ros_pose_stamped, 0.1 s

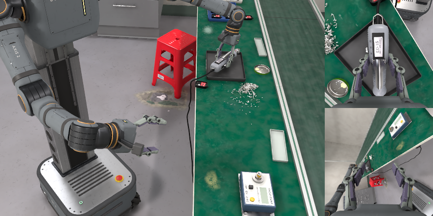R 644 -39 1066, 13 87 -47, 18 -49 -85, 74. L 284 670 826, 5 -28 -96, -98 -17 0, 47. Camera 1185 -487 1787, -57 49 -66, 65 76 1
right_pose: {position: {x: 0.6436, y: -0.0393, z: 1.0655}, orientation: {x: -0.857, y: -0.048, z: -0.103, w: 0.502}}
right_gripper: {position: 0.0738}
left_pose: {position: {x: 0.2836, y: 0.6696, z: 0.8257}, orientation: {x: 0.758, y: -0.637, z: 0.109, w: 0.090}}
left_gripper: {position: 0.0469}

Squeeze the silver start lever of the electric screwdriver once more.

right_pose: {position: {x: 0.6436, y: -0.0396, z: 1.0656}, orientation: {x: -0.857, y: -0.048, z: -0.103, w: 0.503}}
left_pose: {position: {x: 0.2842, y: 0.6698, z: 0.8096}, orientation: {x: 0.756, y: -0.640, z: 0.107, w: 0.088}}
left_gripper: {position: 0.0299}
